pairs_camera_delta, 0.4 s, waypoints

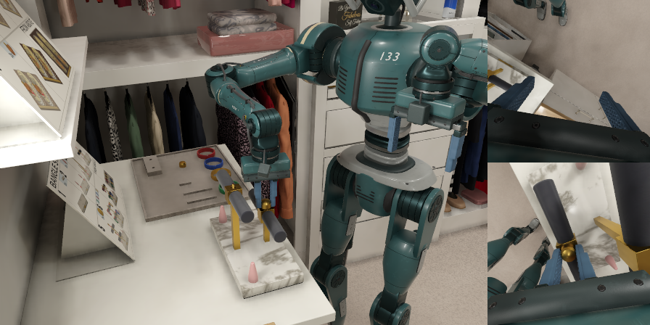R 54 97 1043, 3 89 46, -99 10 -12, 24. L 344 -16 819, 4 89 46, 64 33 -69, 110. Base. Camera 710, -4 -89 -46

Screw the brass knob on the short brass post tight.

R: position x=+0 y=+0 z=+0 rotation rx=+1.8 ry=+41.4 rz=+21.2 grip=-24
